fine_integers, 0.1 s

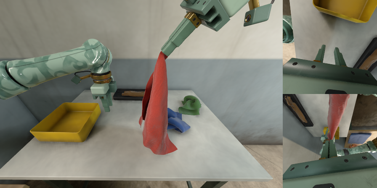R 477 -63 1216, 21 57 -80, -97 0 -26, 2. L 550 144 981, 0 0 -100, 100 0 0, 30. Base. Head 0 32. Camera 227 0 1242, 85 0 -52, 0 -100 0
47697,-6313,121610,-18545,17092,3186,161,54967,14355,98092,-22173,-22189,11,2972,0,0,0,-2,5513

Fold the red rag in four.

47678,-5616,121748,-18507,17059,3185,141,54958,14318,98102,-22175,-22191,13,2972,-20,-2,1,-23,5509
